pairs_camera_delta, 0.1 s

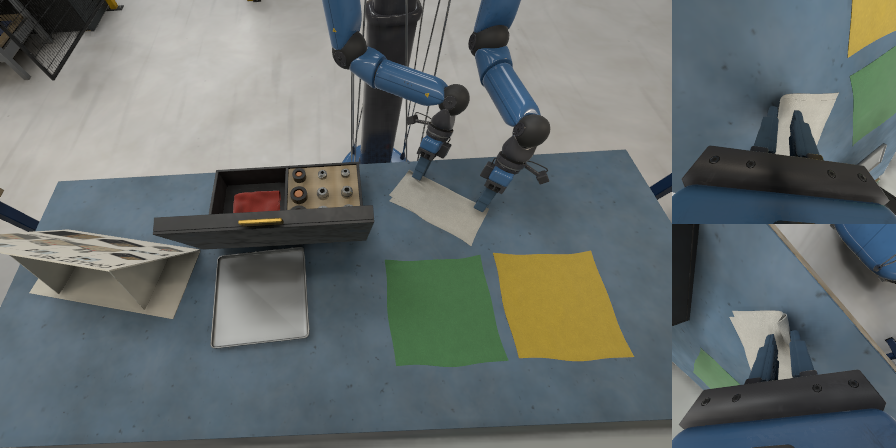R 253 -154 922, -21 73 65, 53 -47 70, 20. L 413 -57 864, -21 73 65, -53 48 -70, 20. Base. Camera 788, -4 -46 -89

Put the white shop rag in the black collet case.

R: position x=+5 y=-12 z=-10 rotation rx=+1.5 ry=-0.2 rz=-1.9 grip=+4 | L: position x=+5 y=-16 z=-7 rotation rx=+1.2 ry=-0.3 rz=-1.4 grip=+3 | base forward=+0 left=+0 turn_left=+0.0
